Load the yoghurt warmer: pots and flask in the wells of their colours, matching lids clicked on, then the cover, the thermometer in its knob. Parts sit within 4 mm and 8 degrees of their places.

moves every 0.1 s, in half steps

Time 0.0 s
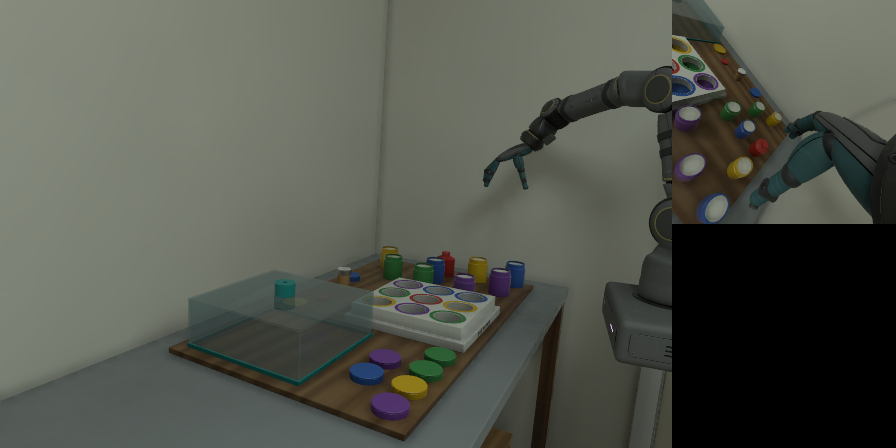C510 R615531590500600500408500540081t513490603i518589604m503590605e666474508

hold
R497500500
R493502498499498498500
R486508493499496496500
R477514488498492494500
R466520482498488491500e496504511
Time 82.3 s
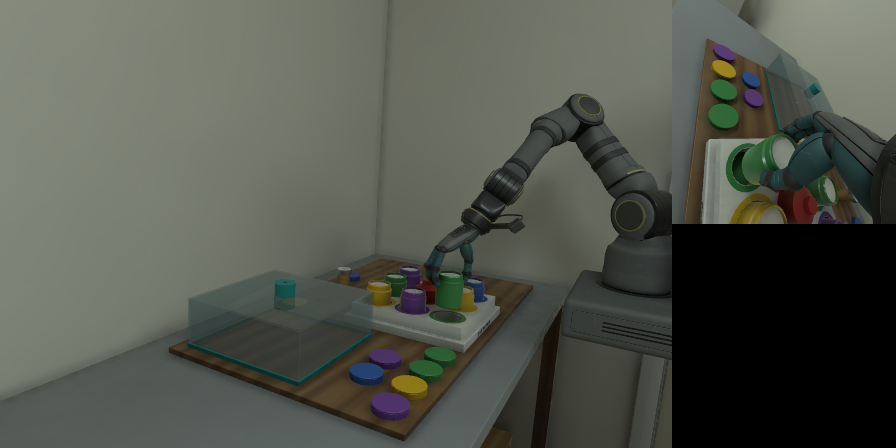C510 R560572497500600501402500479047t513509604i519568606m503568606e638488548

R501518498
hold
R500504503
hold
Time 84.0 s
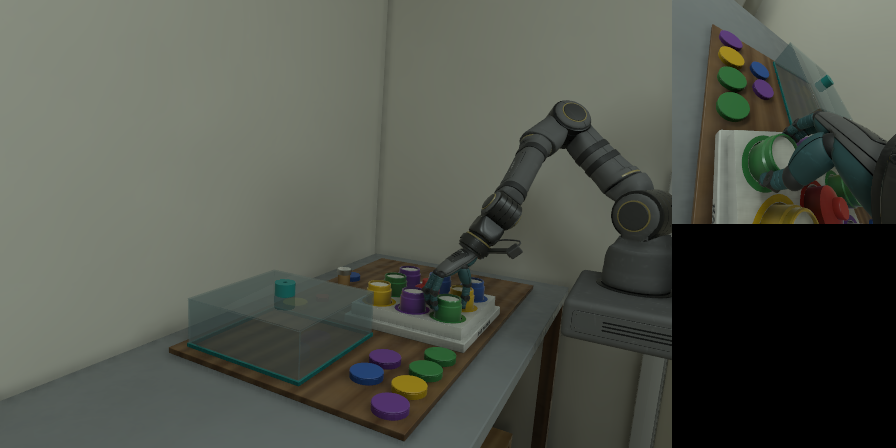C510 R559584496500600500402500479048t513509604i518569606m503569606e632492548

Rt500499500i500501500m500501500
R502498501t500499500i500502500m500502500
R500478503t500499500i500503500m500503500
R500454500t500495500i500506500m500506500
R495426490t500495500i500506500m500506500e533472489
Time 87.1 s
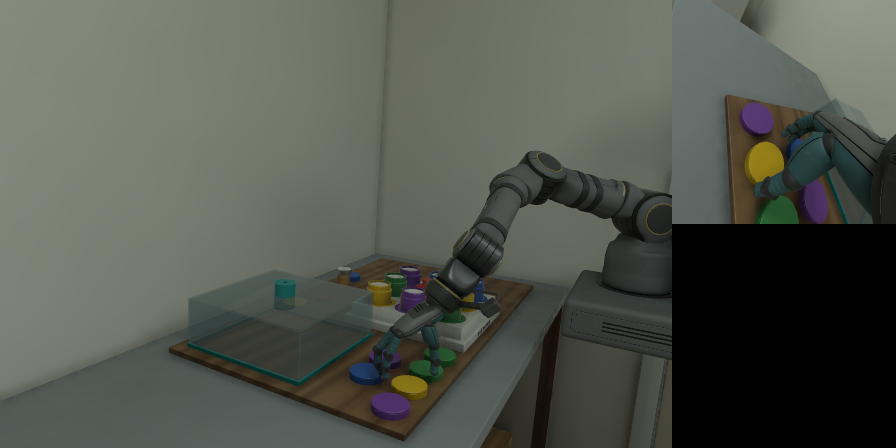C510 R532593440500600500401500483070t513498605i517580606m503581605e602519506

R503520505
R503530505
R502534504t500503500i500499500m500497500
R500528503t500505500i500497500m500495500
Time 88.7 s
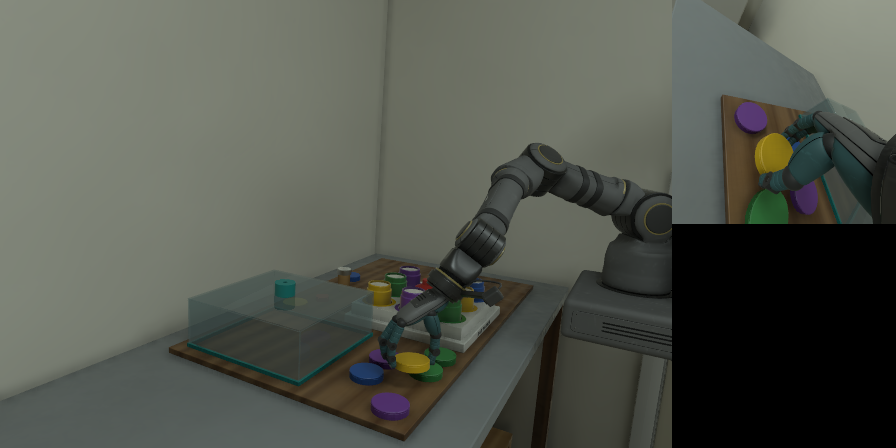C510 R533589442500600500401500484052t513508605i517572606m503572605e603516509

R549404597t503537491i500476496m500487498e543408594
R561432620501502498500t503538489i499473494m501484497e557408603
R570456635501504498500e568414605
R574474641e581420600
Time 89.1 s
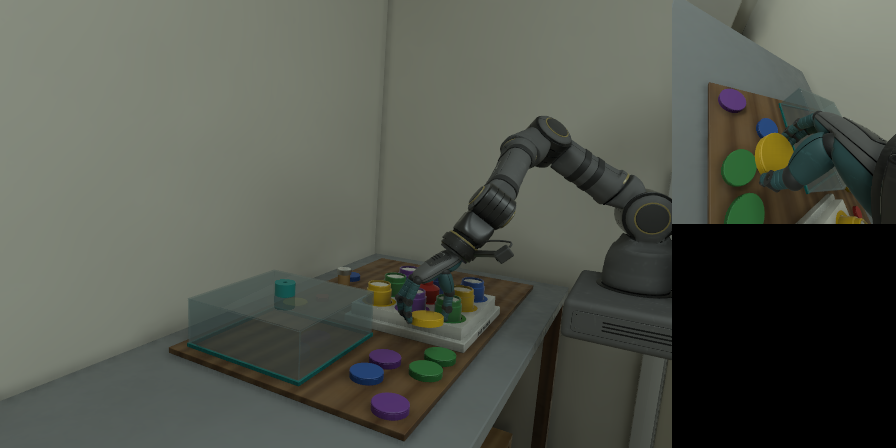C510 R541576457499600499401499485049t513509605i518571605m503570605e610502524

R577484644501504498500e590426592
R577488644e601430582
R577488644501504498500e610436572
R577490644e619440561
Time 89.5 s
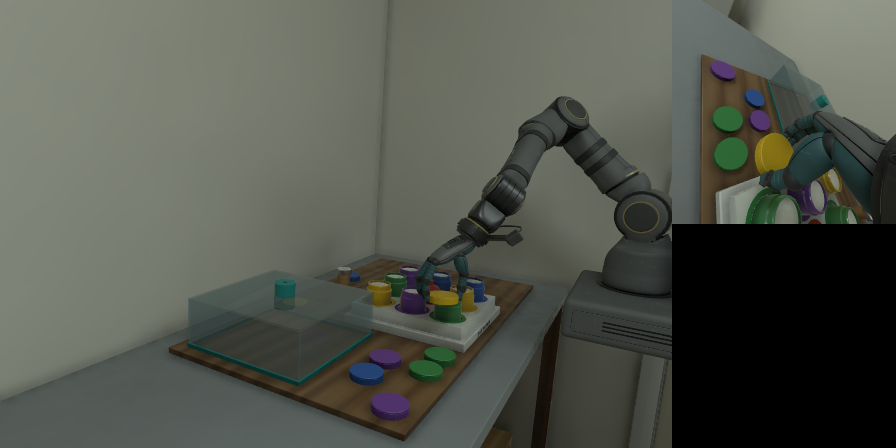C510 R552574479499600500401499486049t513509605i518571605m503570605e625490537

R577490644e625448550
R577490644500504497500e629456543
R574490638e627470542
R564490619e610484540
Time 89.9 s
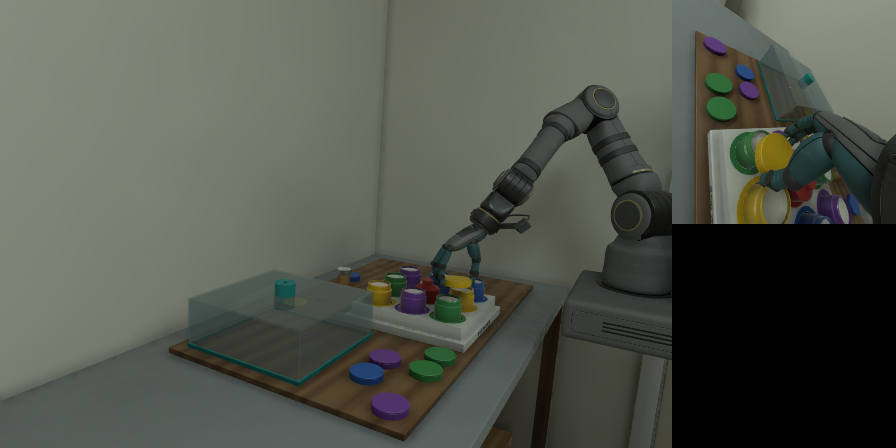C510 R565572503500600500401500488049t513509605i518571605m503570605e644483545

R550494592e587498537
R532498558e553502524
R517506533e525502511
Re506500502
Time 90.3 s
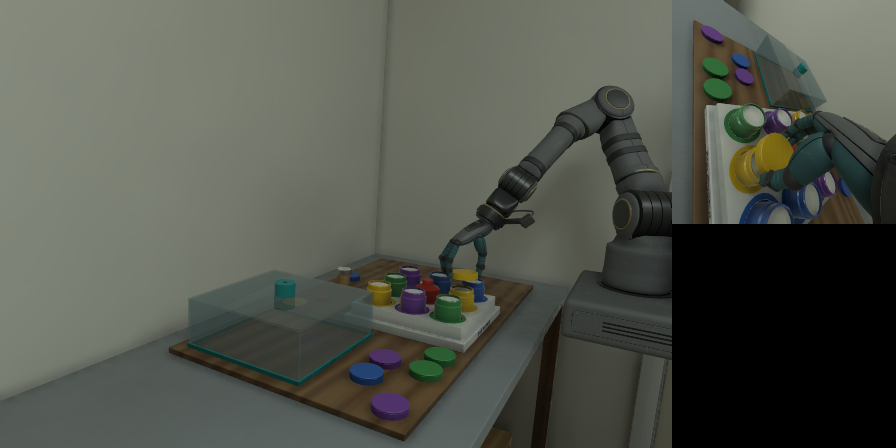C510 R571571512500600500401500489049t513509605i518571605m503570605e655483549

R502508504
R500504503
hold
hold
hold
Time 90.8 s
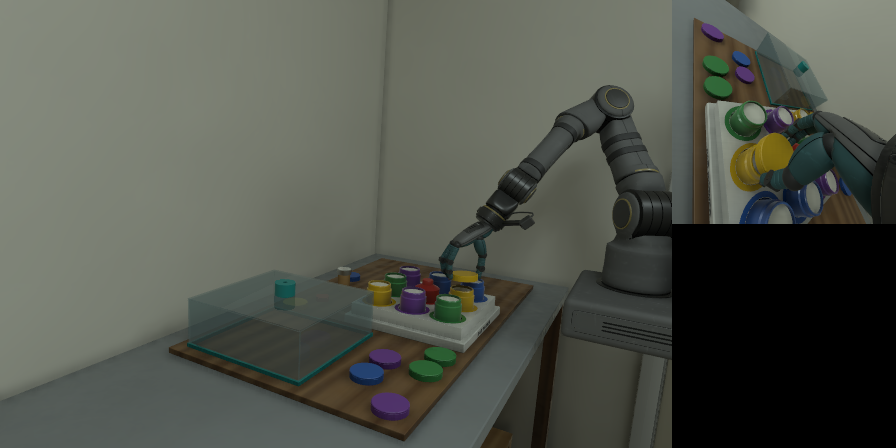C510 R571572512500600500401500489049t513509605i518571605m503570605e655482549

R499512502506502505500t505544484i499470492m501484496e489488475
R499524502512502508500t505545483i499469492m501483496e480482462
R500534500512500508500e475488468
R498536499e472502490
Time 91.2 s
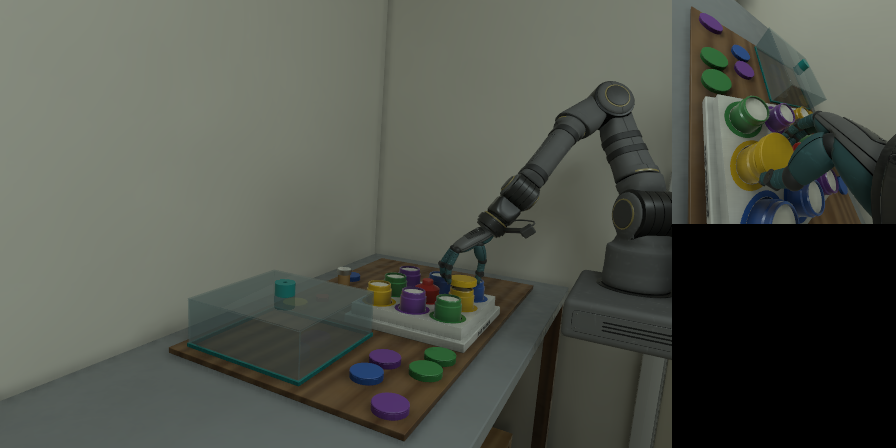C510 R571576513497600505401498489049t514509605i517571605m503570605e653481545

R500534500e474514509
R499532502e475518521
R500528500e477520525
R500526500e478522526
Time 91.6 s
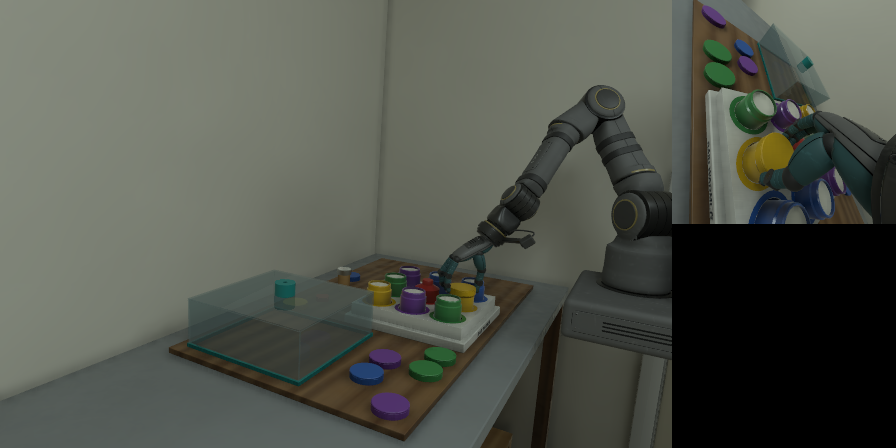C510 R570580512497600506401497489049t514509604i517571605m503570605e649483547

R502524501e481520523
R500526503500500500500e483522523
R500524503e486518520
R502520501
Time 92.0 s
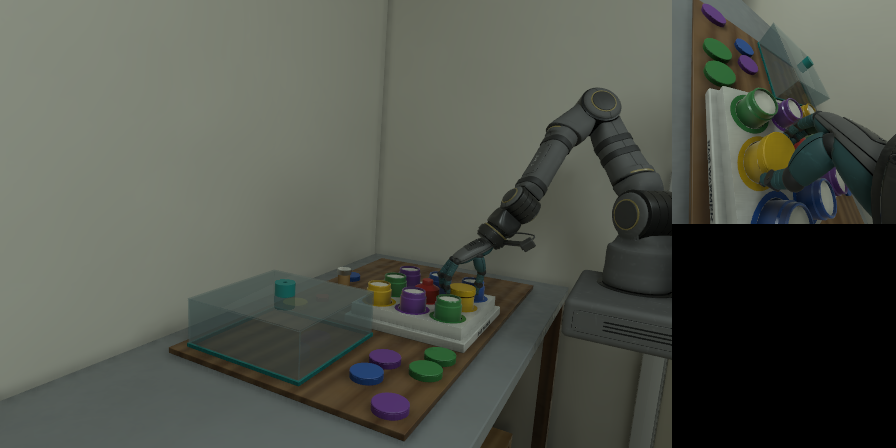C510 R570581513495600506401496489049t513509604i517570605m503569604e647484548

R502508501
R502494501
R502482501
R502474501
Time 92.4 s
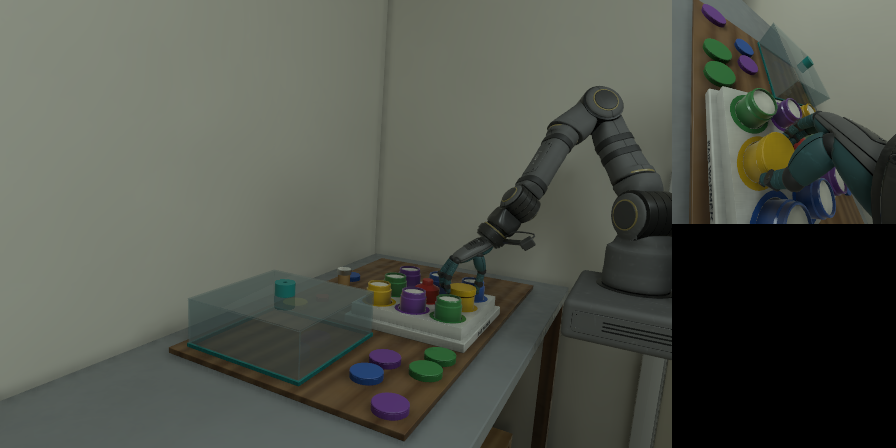C510 R570580513496600506401497489049t513509604i517570605m503569605e648483547

hold
R500482500
hold
hold
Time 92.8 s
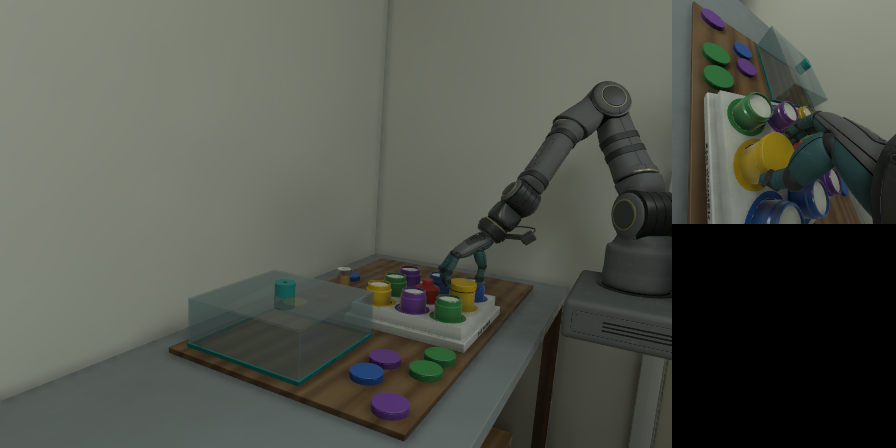C510 R571578512496600506401497489049t514509604i517570605m503569605e651481544

hold
hold
R500508503
R500516503t502536490i500477496m501488498
R502520501t500513499i500492500m500496500
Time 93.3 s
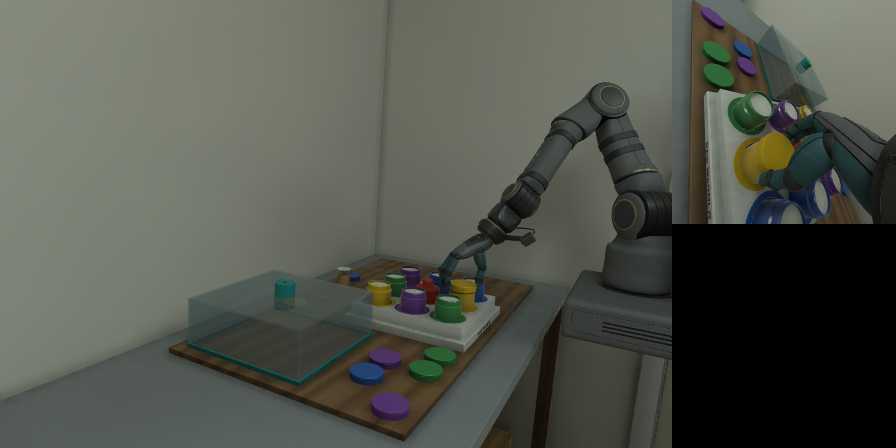C510 R570579513496600506401497489049t513508604i517570605m503570605e650481545

R500516500t500499500i500501500m500501500
Rt500499500
R500500500t500499500i499501500m500501500
R500482500t500499500i500502500m500502500
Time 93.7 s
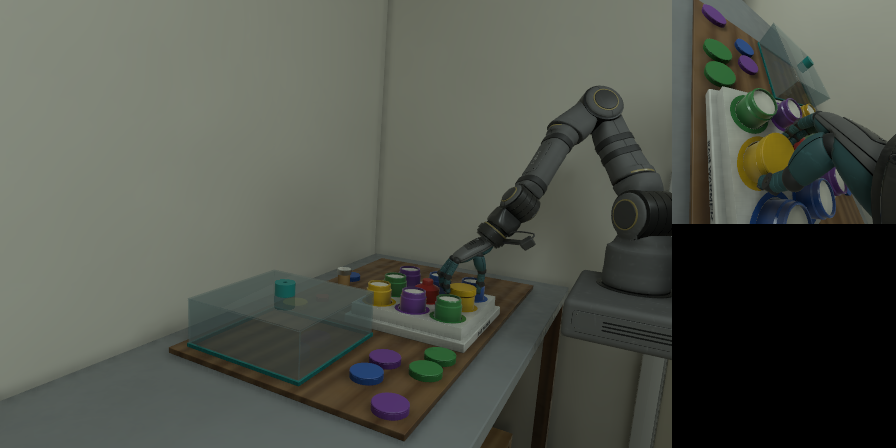C510 R570580513496600506401497489054t513505604i517573605m503571605e648483547

R497462495t500493499i500507500m500507500
R486444473t500488499i501512500m501513500
R476438448498498499500i501509500m501510500
R462458418497498497500t500497500i501503500m501504500
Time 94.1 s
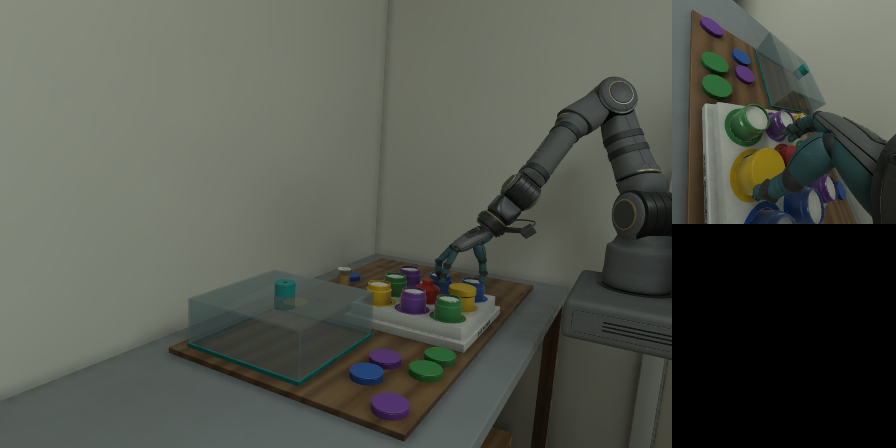C510 R568573508496600506401497489076t513495604i517583605m503583605e651479540

R453484398494496498500i500498500m500499500
R448514385494496498500t500503501i500497500m500498500
R447536382494496498500
R449552384495496496500
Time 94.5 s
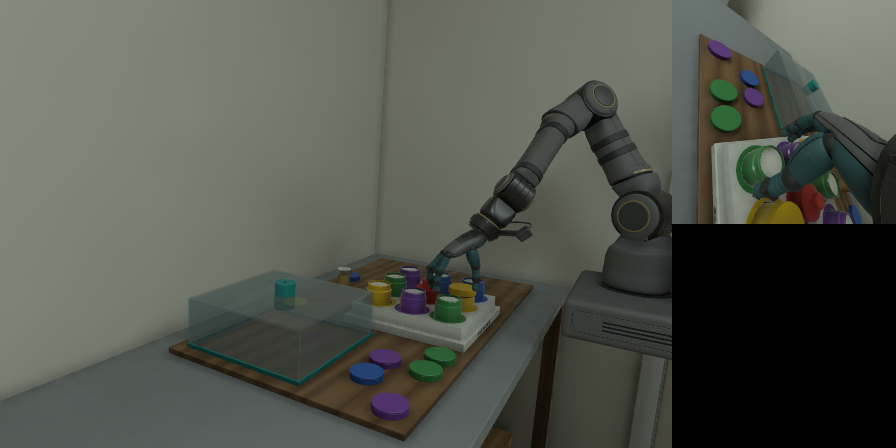C510 R561573493498600503401498487071t513497604i518580606m504581605e639481537

R449564386497496497500e373574479
R453574392497496497500
R456580400496496499500
R468578423
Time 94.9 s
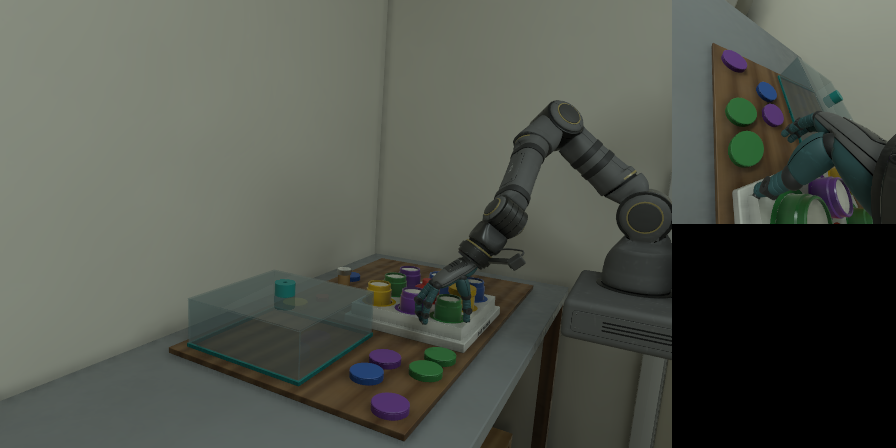C510 R553585475500600501401500485071t513498605i518580606m504581605e620493534

R479568448
R489546473
hold
hold
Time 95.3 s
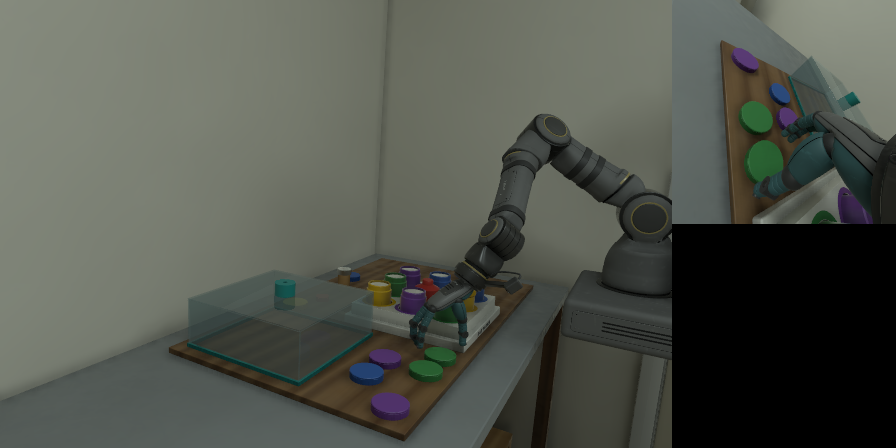C510 R551593469500600500401500484071t513498605i518580606m504581605e613500530

hold
hold
R502508501
R504518501
R504528501
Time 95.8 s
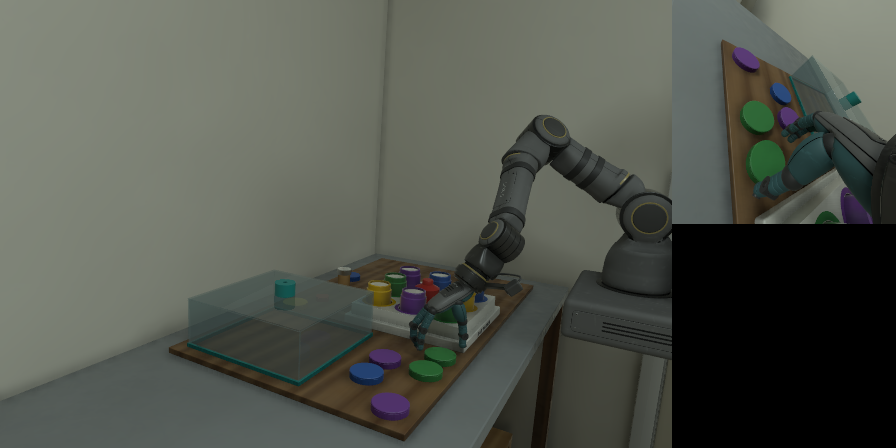C510 R551594469500600500401500485071t513498605i518580606m504581605e612501530

R502532501t500502500i500498500m500497500
R502526501t500504500i500496500m500495500
R500516503t500504500i500496500m500495500
Rt499504500i500496500m500495500
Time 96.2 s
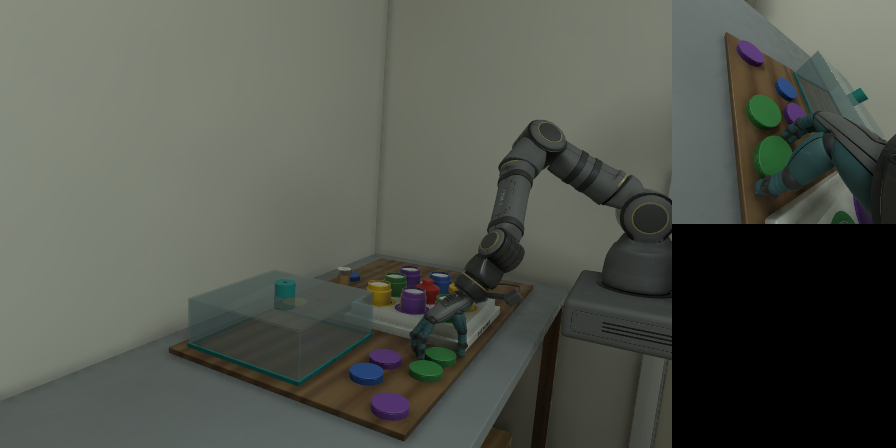C510 R551598469500600500401500484064t513501605i517577606m504577605e610504529

R500502503t499504500i500496500m500495500
Rt500504500i500496500m500495500
Rt500504500i500496500m500495500
Rt500504500i500496500m500495500
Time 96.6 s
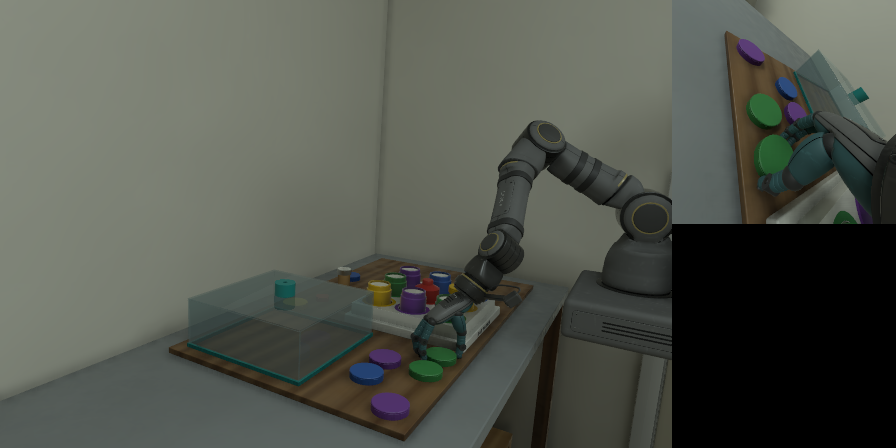C510 R551599469500600500401500484055t513505605i517572605m504571605e610504529

R502496501t500499500i500496500m500501500
R502480501t500505500m500498500
R502456504t501521498i500489499m500493499
R504420514500498500500t502536493i500480497m500488498
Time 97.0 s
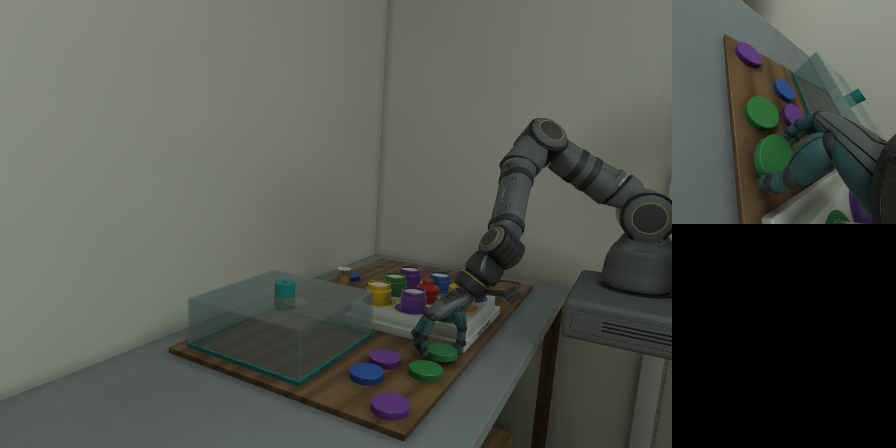C510 R551597469500600500401500485052t513506605i518570605m504570605e611503529

R508390528t503539490i499476495m500487497e562432523
R517378551501496498500t503539489i499474494m500484496e582422536
R526384574501496498500i499473494e598424546
R535406601500494497500
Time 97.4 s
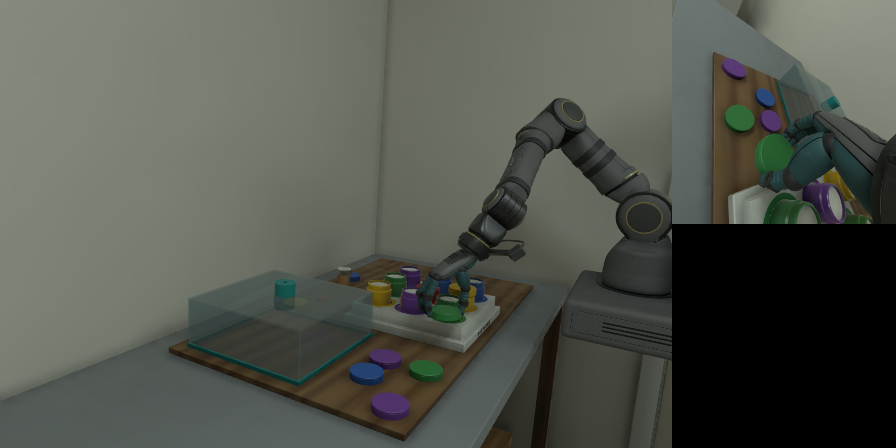C510 R554578477500600500402500483049t513508605i518570605m503570605e622492534

R539432614500494500500
R536460609500494500500
R530480588500494500500
R519496558
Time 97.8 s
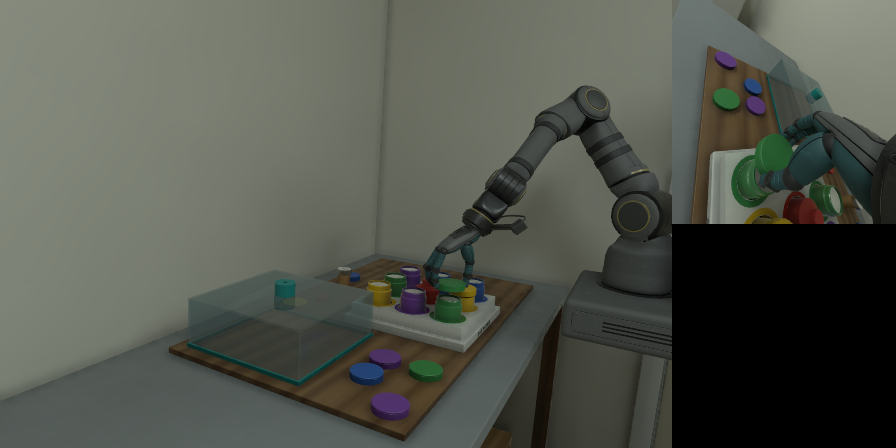C510 R559571491500600500402500480049t513508605i518570605m503570605e637484541

R511504530
R504508514
hold
hold
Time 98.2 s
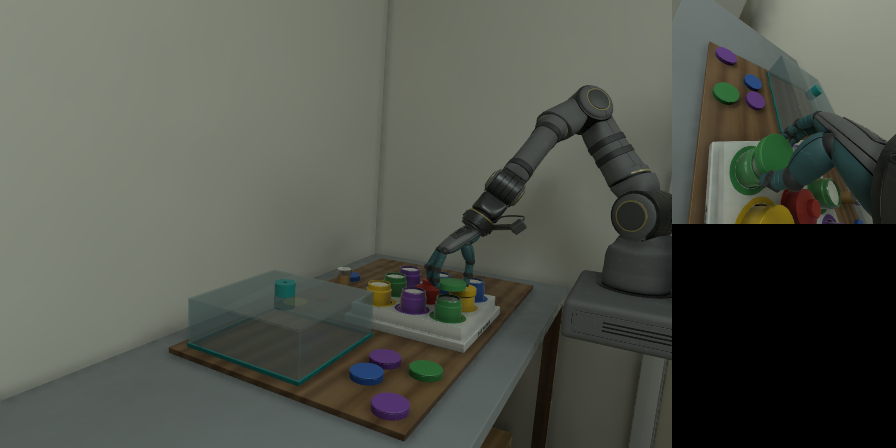C510 R560572495500600500402500479049t513508605i518570605m503570605e640484542

hold
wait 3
R500512503503500505500t504543486i499470492m501482496e495498490
R499526504506500508500t504544485i499469492e490496481
R499534504506500508500t504545484e483500483
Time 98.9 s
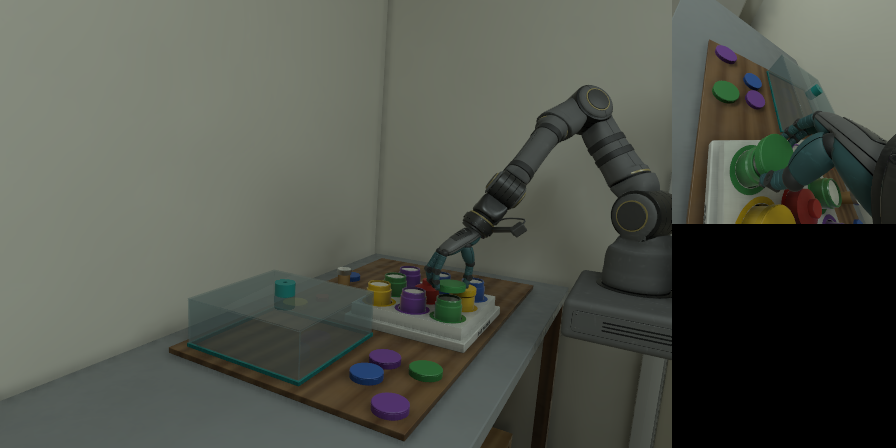C510 R560574495498600501402499479049t513508605i517570605m503569605e639483541

R500536503
R502534501
R502532501
R500528500
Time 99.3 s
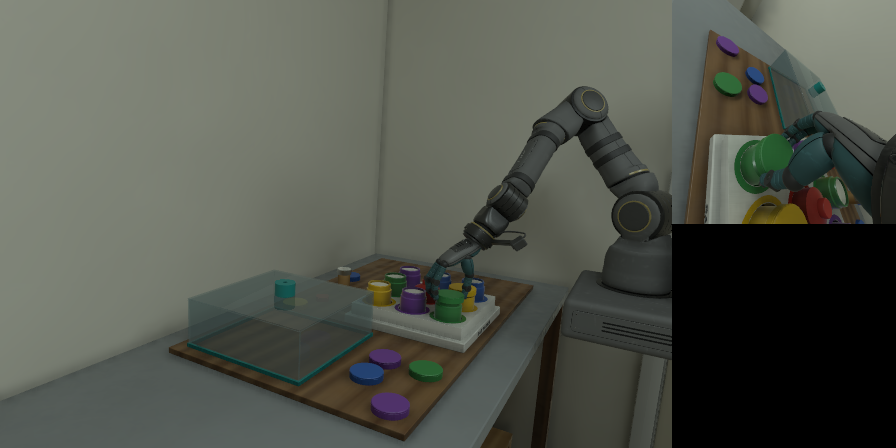C510 R560579496496600503402497479049t513508605i517570605m503570605e636485540

R500526500
R502524501
R500526503
R500524503
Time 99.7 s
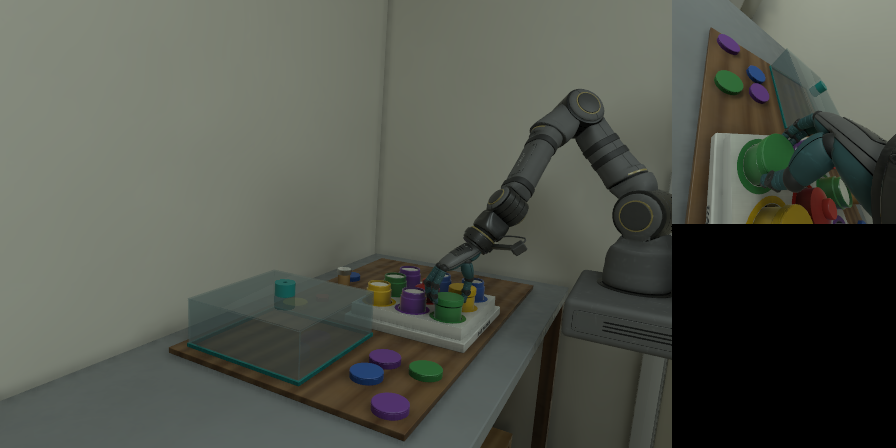C510 R560581495495600503402496479049t512508604i517570605m502569605e634486541

hold
R500510503
R500496503
R500484503
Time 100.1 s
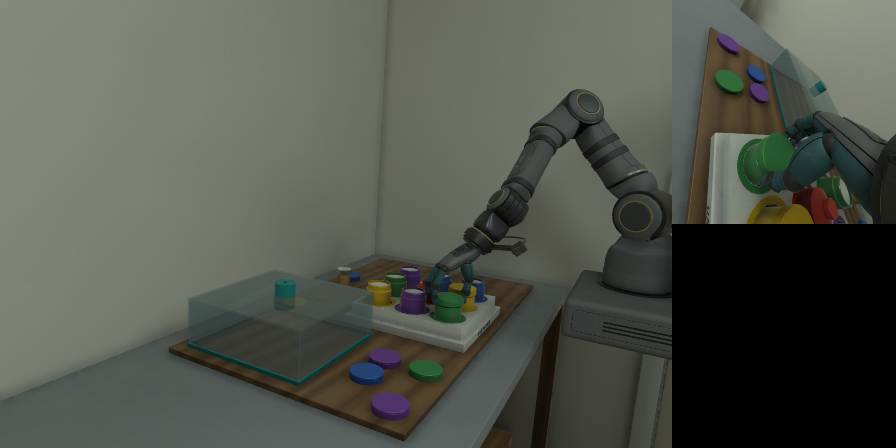C510 R560581495495600503402496479049t512508604i517570605m502569605e634486541

R502478501
R502478501
hold
hold
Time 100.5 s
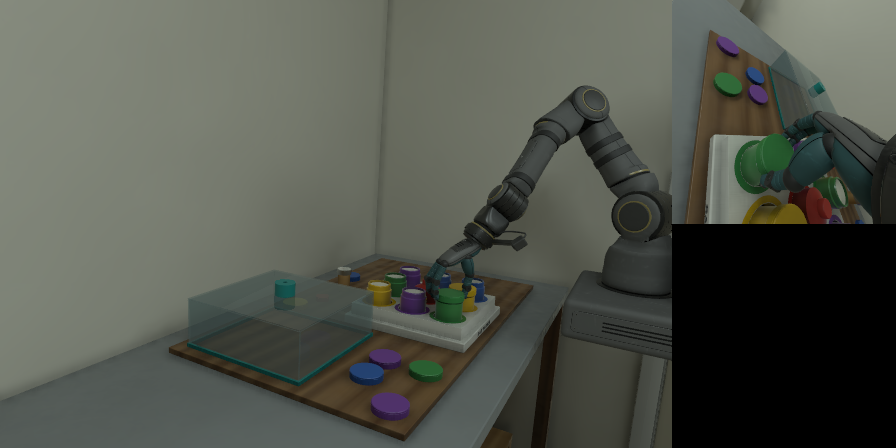C510 R560578495496600503402497479049t512508604i517569605m502569605e636484540

hold
hold
R499506502
R499514502t503536491i500476495m501487497
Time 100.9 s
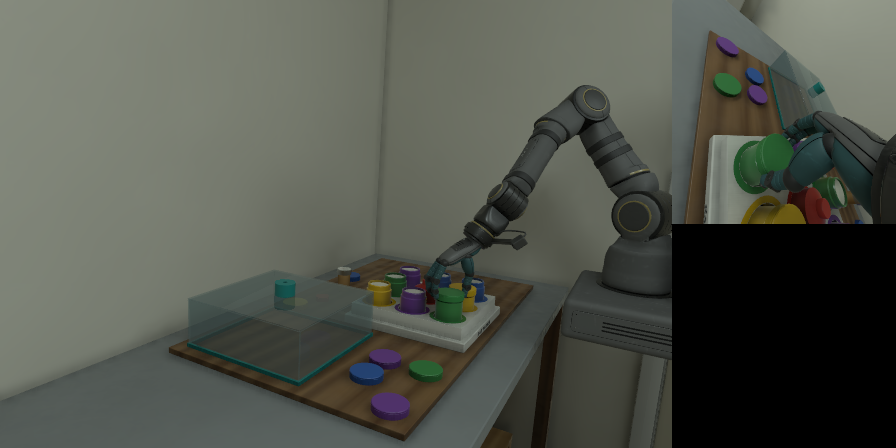C510 R560578496496600503402497479049t512508604i517569605m502569605e637484539

R500516503t501513499i500492499m500495499
R502512501t500499500i500501500m500501500
R502506501t500499500m500501500
R500498500t500499500i499502500m500502500
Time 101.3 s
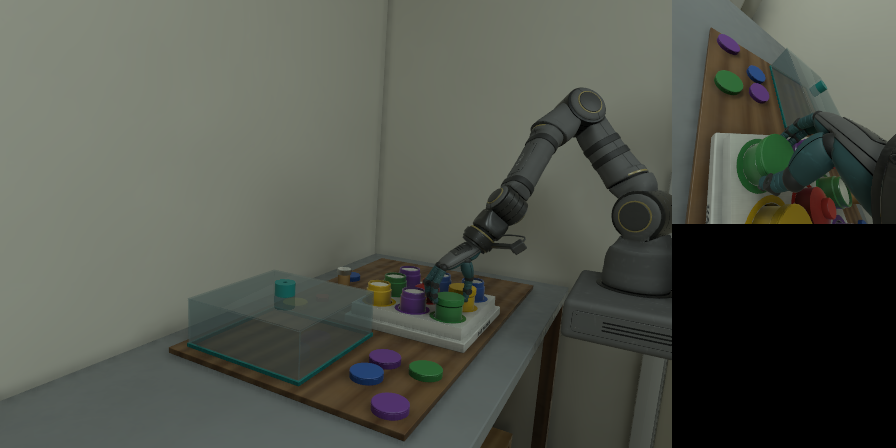C510 R560580496496600503402497479054t512505604i517571605m502571605e635485540

R500478500t500499500i500502500m500502500
R495456493t500494499i500507500m500507500
R486448470t501489499i500512500m501512500
R474456441498498499500t501490499i500510500m501509500
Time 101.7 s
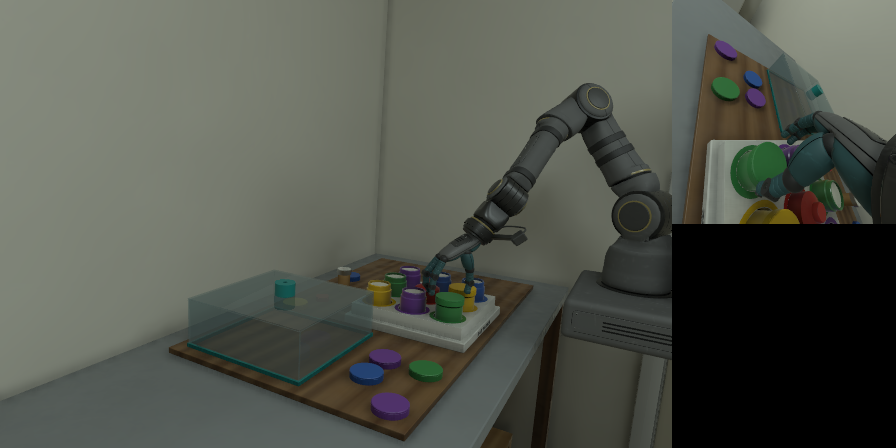C510 R559575493496600503402497479071t512497604i517581605m503580606e637483538

R460486408497496497500t501496500i500504500m501504500
R449518386495496496500t500502501i500498500
R444544374495494496500t500503501m500499500
R443558369
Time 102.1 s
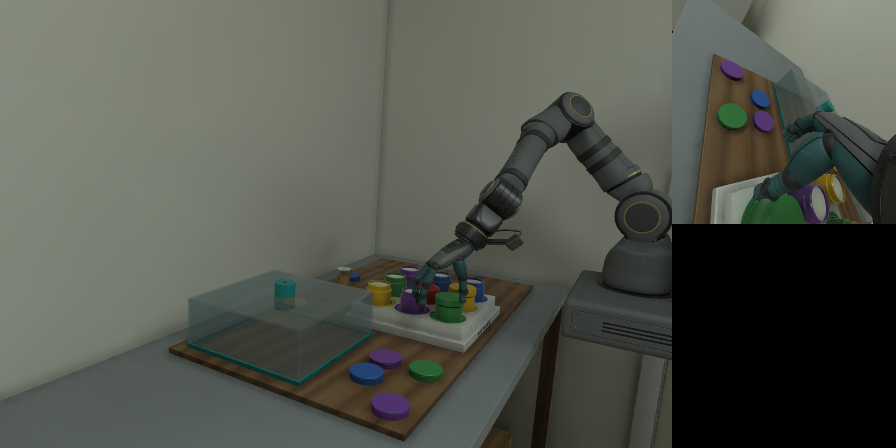C510 R552576479498600501403498477072t512496604i517581605m503581605e626488534

R445566370498496496500e390590436
R448574375498496496500t500501500
R457576399
R470572427
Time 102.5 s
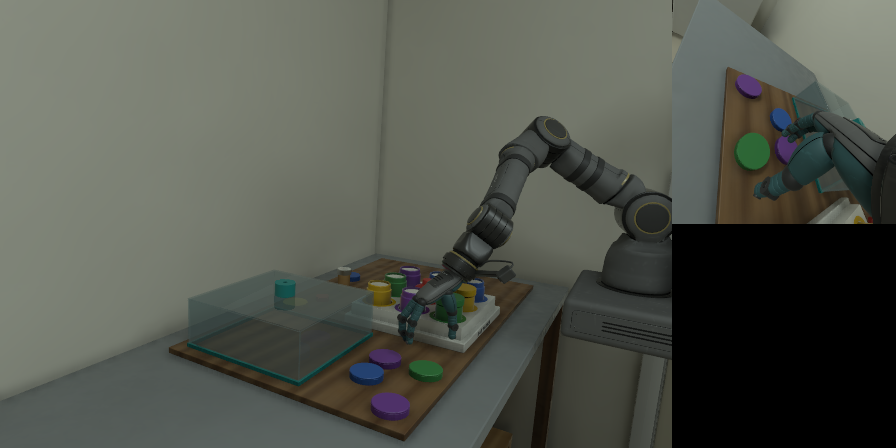C510 R543588458501600500403501475071t512498605i517581605m503581605e610502525

R484550460499498502500
hold
R497510495
hold
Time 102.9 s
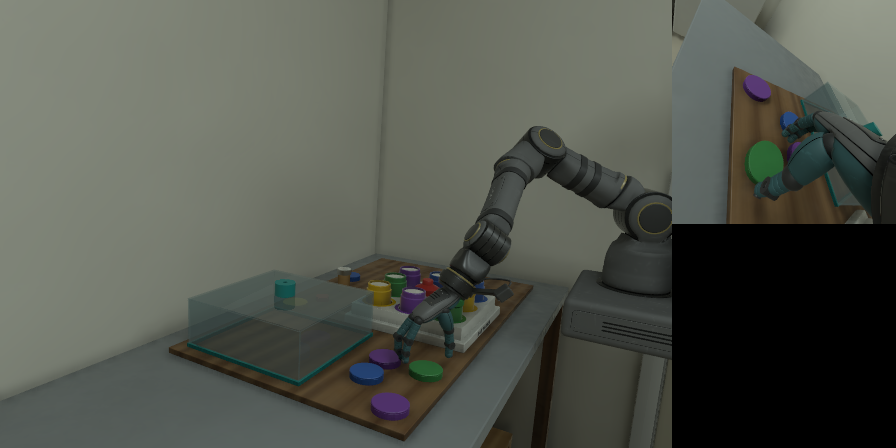C510 R542592455500600500403500474070t512498604i517581605m503581605e606507520

hold
hold
R502510504
R502520504
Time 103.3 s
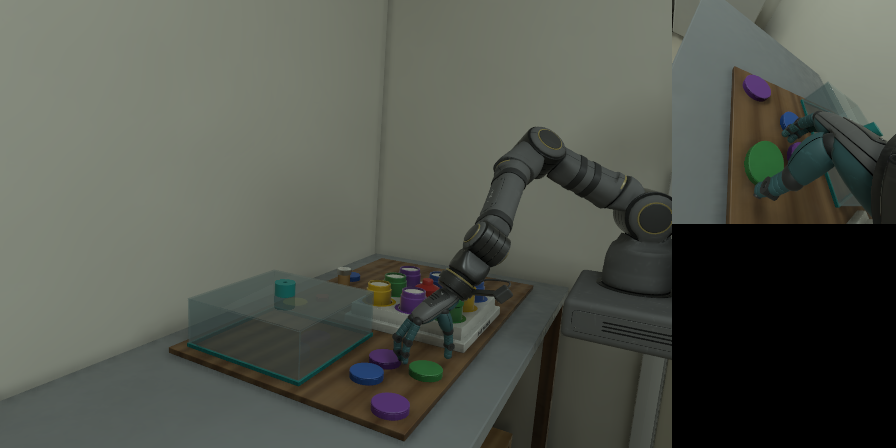C510 R541593455500600500403500474070t512498604i517581605m503581605e606507520

R503530503
R502532501t500503500i501498500m500498500
R502526501t500505500i501495500m500495500
R500518503
